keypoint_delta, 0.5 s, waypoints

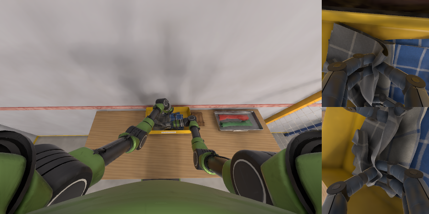R 52 917 382, -65 72 24, 74 54 40, 0, tips 0 -5 141, 12 8 145, -12 7 144. L 52 908 479, -11 99 10, 99 11 2, 0, tips 0 8 142, 12 -8 144, -12 -8 144. Base. Head 0 58. Camera 978, 0 85 53, 100 0 0

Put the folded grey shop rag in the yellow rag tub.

R511498500493495495507505502t500489503i500507501m500509502 L510497501510501501492499500t500509503i500492502m500492502 B500500500
